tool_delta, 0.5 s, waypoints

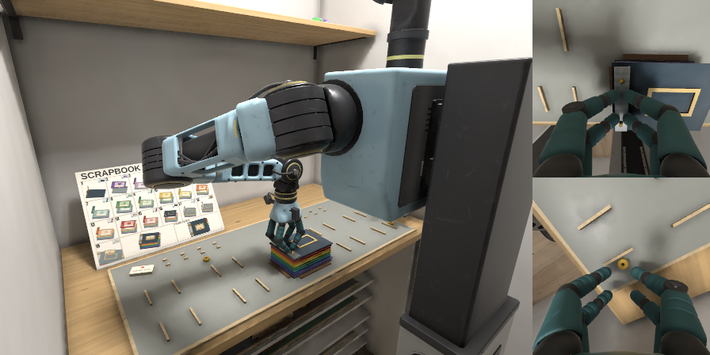R 478 437 988, 0 100 -1, -11 1 99, 25, tips 19 -20 131, 19 20 131, -19 21 131, -19 -21 131. L 49 416 722, 0 100 0, 81 0 59, 3, tips 18 10 129, 19 -9 129, -19 -10 129, -19 10 130. Base. Camera 501, 0 29 96, 100 1 0

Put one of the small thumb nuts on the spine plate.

R497503530499500499501t500500499i500500500m500501500r500500500 L501500476500500500521t500510503i500489502m500489502r500510502 B500500500
